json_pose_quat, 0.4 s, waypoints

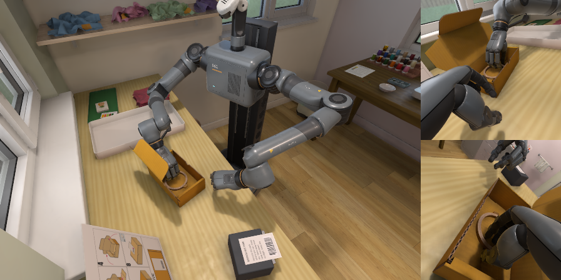R 568 30 20, 2 0 -100, 18 98 0, 22, tips 17 27 124, 25 66 125, 6 66 125, -14 66 121. L 504 259 80, -28 -32 -90, -64 76 -7, 15, tips 17 -24 124, 25 -69 125, 6 -44 75, -13 -40 67. Base. Camera 914 561 783, -55 -47 -69, -64 77 -2
{"right": {"position": [0.568, 0.030, 0.020], "rotation": [0.011, 0.093, 0.996, 0.000], "gripper": 0.022, "thumb": [0.017, 0.027, 0.124], "index": [0.025, 0.066, 0.125], "middle": [0.006, 0.066, 0.125], "ring": [-0.014, 0.066, 0.121]}, "left": {"position": [0.504, 0.259, 0.080], "rotation": [0.191, 0.328, -0.919, 0.109], "gripper": 0.015, "thumb": [0.017, -0.024, 0.124], "index": [0.025, -0.069, 0.125], "middle": [0.006, -0.044, 0.075], "ring": [-0.013, -0.040, 0.067]}, "base": [0.000, 0.000, 0.000]}

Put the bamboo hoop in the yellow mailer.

{"right": {"position": [0.567, 0.030, 0.032], "gripper": 0.023, "thumb": [0.017, 0.026, 0.124], "index": [0.026, 0.066, 0.125], "middle": [0.006, 0.065, 0.125], "ring": [-0.015, 0.067, 0.121]}, "left": {"thumb": [0.016, -0.024, 0.124]}}
